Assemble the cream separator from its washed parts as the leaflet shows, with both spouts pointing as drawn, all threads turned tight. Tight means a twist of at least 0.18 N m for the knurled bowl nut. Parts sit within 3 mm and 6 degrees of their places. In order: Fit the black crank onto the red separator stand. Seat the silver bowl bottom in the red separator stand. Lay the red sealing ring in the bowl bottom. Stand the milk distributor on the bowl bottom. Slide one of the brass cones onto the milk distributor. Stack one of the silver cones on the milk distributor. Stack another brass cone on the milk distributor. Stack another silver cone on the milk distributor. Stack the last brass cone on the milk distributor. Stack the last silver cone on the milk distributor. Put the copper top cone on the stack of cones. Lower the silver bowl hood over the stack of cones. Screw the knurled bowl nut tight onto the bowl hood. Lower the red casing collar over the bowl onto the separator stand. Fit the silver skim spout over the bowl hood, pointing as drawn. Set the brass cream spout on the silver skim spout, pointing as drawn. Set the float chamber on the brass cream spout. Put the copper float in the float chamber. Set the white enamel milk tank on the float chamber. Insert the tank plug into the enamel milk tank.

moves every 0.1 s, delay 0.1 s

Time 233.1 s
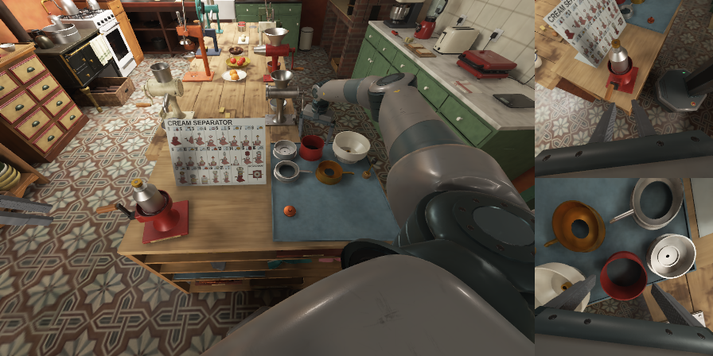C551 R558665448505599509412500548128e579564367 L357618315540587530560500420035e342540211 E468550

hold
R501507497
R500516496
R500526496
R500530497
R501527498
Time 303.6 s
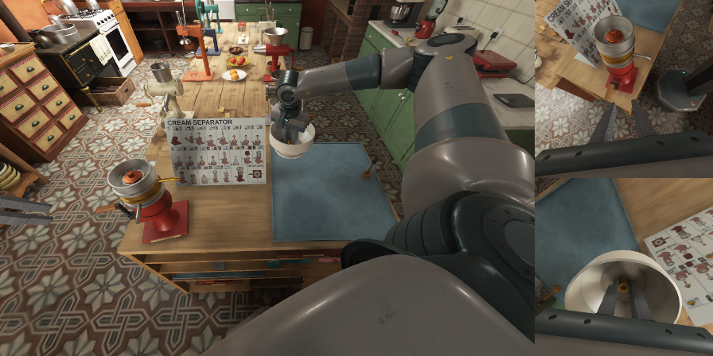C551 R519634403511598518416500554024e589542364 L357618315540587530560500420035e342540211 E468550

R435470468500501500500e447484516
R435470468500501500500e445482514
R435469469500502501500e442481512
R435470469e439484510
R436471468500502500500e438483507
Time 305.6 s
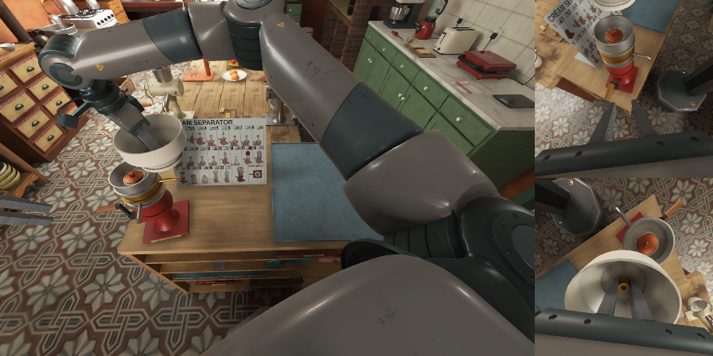C551 R417602355513598516420501561024e493526352 L357618315540586530560500420035e343540211 E468550

R444494472
R456503477501501501500
R473510485
R487512492
R496509497
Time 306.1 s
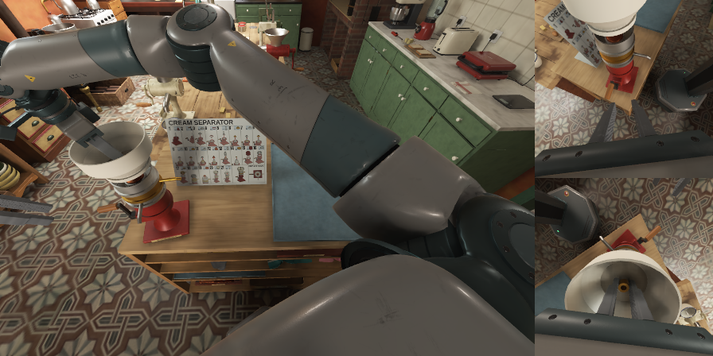C551 R400603347513598517421500562024e477530340 L358619315540586530560500420035e344540212 E468550

R500505499
hold
hold
hold
hold
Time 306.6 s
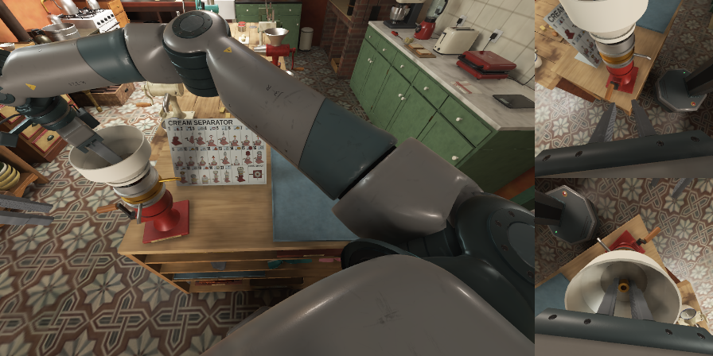C551 R399605347513598517421500562024e476531340 L357618315540586530560500420035e343540212 E468550

hold
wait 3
R504498500
hold
R504498501
hold
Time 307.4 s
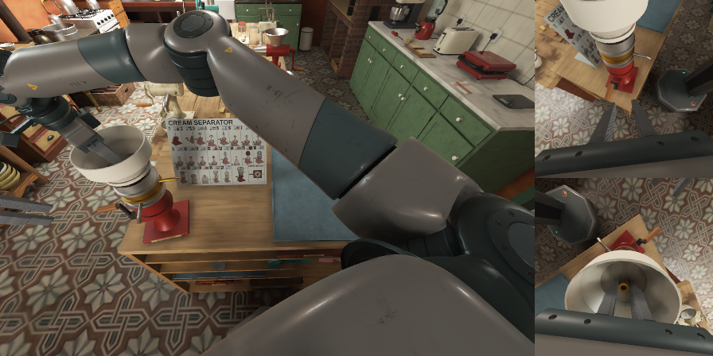C551 R400605347513598517421500562024e477531340 L357618315540586530560500420035e343540212 E468550

hold
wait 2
R503502498
R503506497
R503509497
R502510498
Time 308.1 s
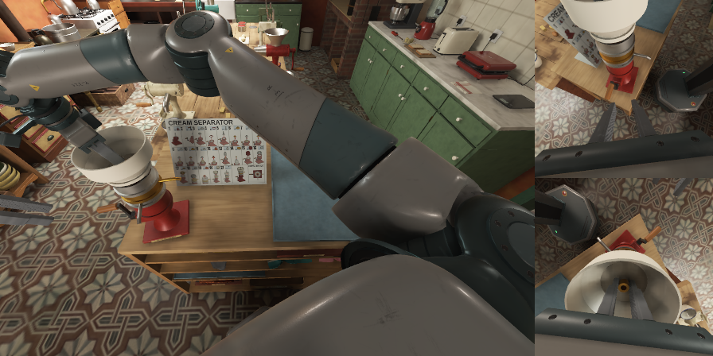C551 R400606347512598517421500562024e477531340 L357618315540586530560500420035e343540212 E468550

R502508499
R502505499
R502502499
hold
hold
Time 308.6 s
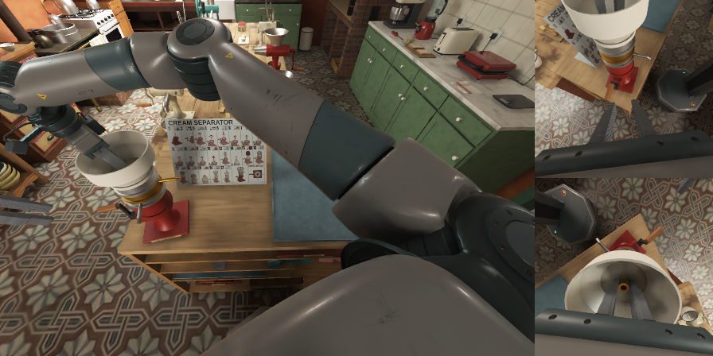C551 R400609347513598517421500562024e477533341 L357618315540586530560500420035e343540212 E468550

hold
R502499500500500500520
hold
hold
R502499499
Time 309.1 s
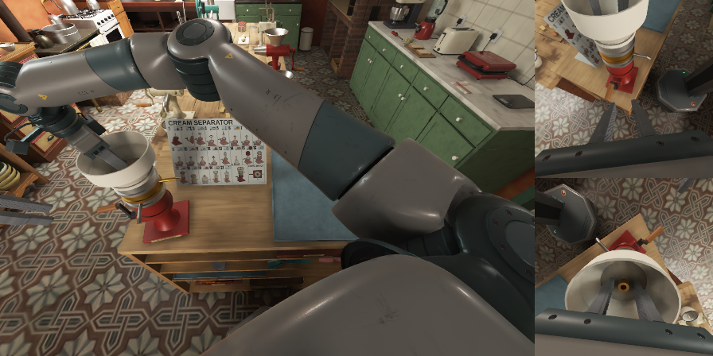C551 R400609347513598517421500562044e477533341 L357618315540586530560500420035e343540212 E468550

R502497499
R502486499
R502472499
R502453499
R503438499
R505430500
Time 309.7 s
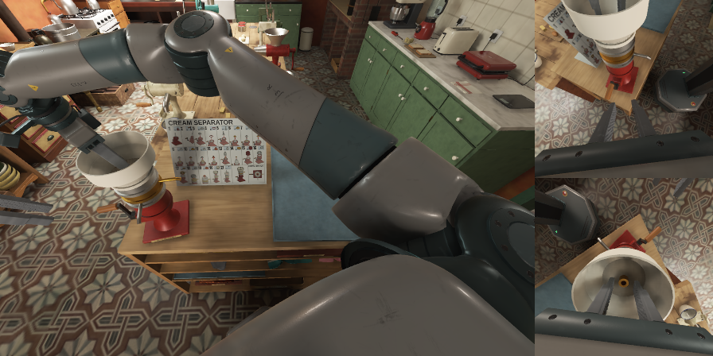C551 R400601347513598517421500562044e477527339 L357618315540586530560500420035e343540212 E468550

R511431501500500500496
R525446506
R542465510499500500500
R557485515498500501500
R568499518
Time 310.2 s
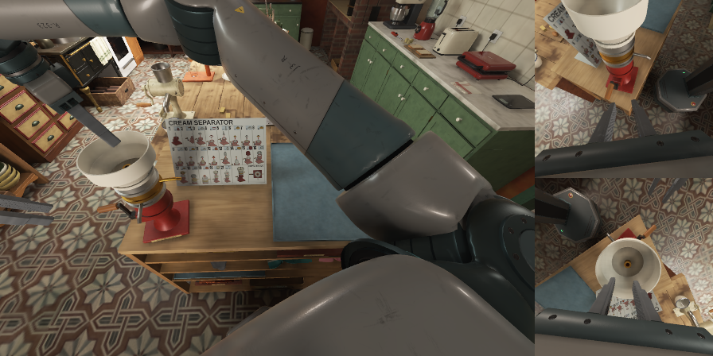C551 R405581348512598517421499561040e483517341 L358618315540586530560500420035e343540212 E468550

R573506519498500501500
R575510518498500501500
R575511518
R575512518498500501500
R575514518
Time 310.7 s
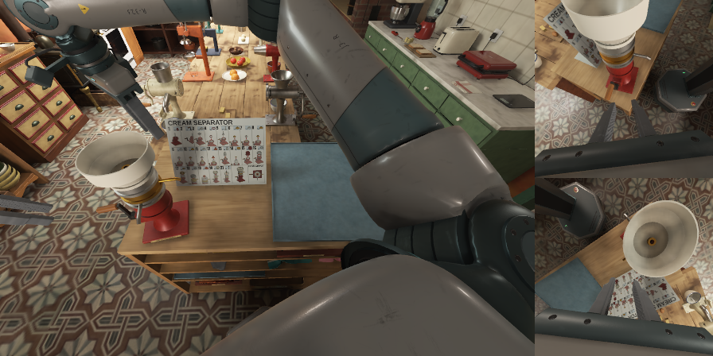C551 R431582355510598515421499561040e508515357 L357618315540586530560500420035e343540212 E468550

R575515518498501501500
R575516519498501500500
R574517518498500500500e572512515
R574518518498500500500e572514511
R573519518498500501500e573515507
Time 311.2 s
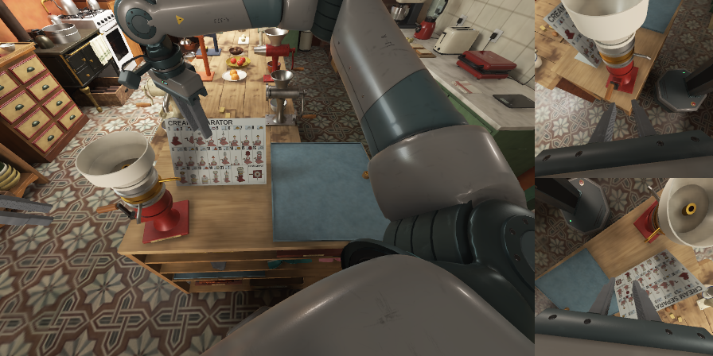C551 R461589364509599513421499562040e543519367 L357618315540586530560500420035e343540212 E468550

R573520518498500501500
R573521518498500501500
R572523518498500501500
R572524518
R571525517498500500500
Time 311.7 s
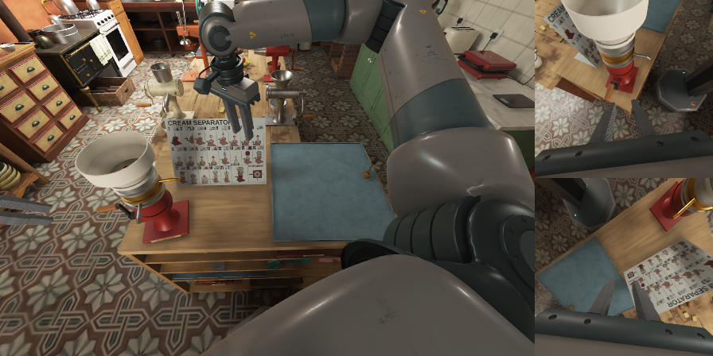C551 R486596371507599511421499562040e566525368 L357618315540586530560500420035e342540212 E468550

R571526517498500500500e566523485
R570526517498500501500e564523481
R570526518e564522477
R570526517499500501500e561522474
R571526517499500501500
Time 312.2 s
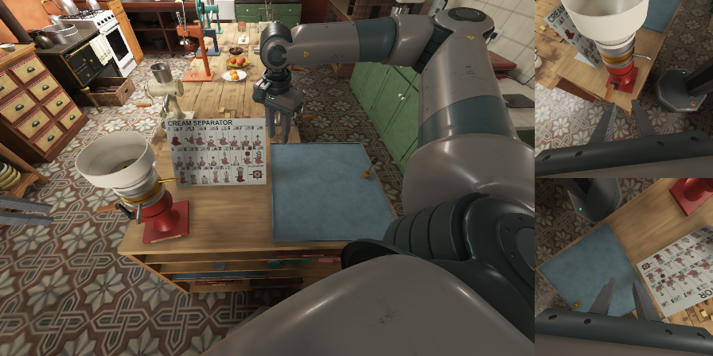C551 R512606378506600508421500562040e593534362 L357619315540586530560500420035e342540212 E468550

R570526517
R570526518499500501500
R570526518499500501500
R570526518498500501500
R570526517
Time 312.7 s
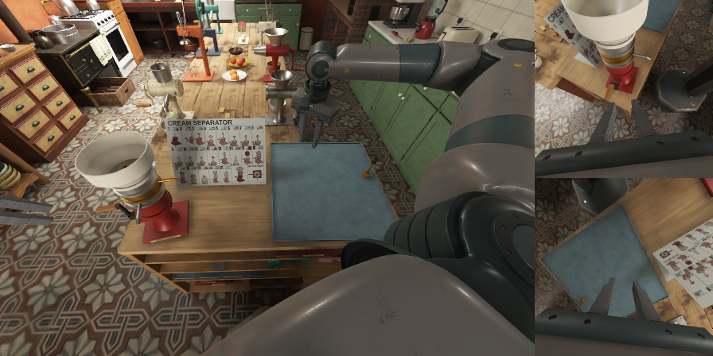C551 R541617386504600506421499561040e619545347 L357618315540586530560500420035e342540212 E468550

R570526517
R570525517499500500500
R570526517499500501500
R570525517
R570526517499501501500
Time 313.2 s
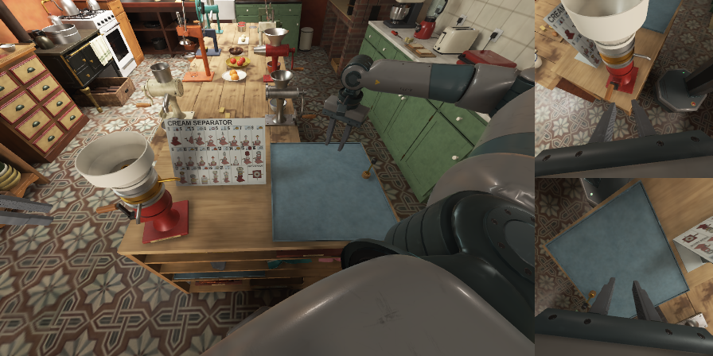C551 R565627393503600504421500561040e629549337 L357618315540586530560500420035e342540212 E468550

R570525517
R570526518499500501500
R570525518
R570525518499500501500
R569525517
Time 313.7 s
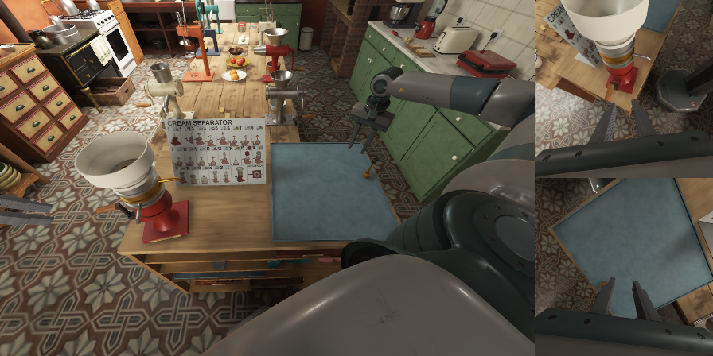C551 R594638401501600501421500562040e637552328 L357618315540587530560500420035e342540212 E468550

R567526516
R558528514500500500500
R546530511500500500500
R529526507
R515520503
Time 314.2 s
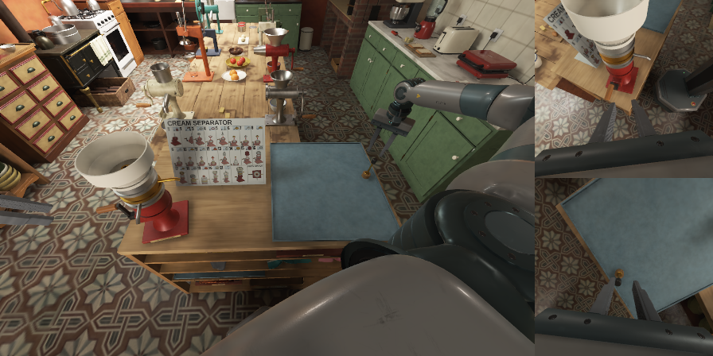C551 R616648407499600500421500562040e636553328 L356618315540587530560500420035e342540212 E468550

R506512500
R502507499
hold
hold
hold
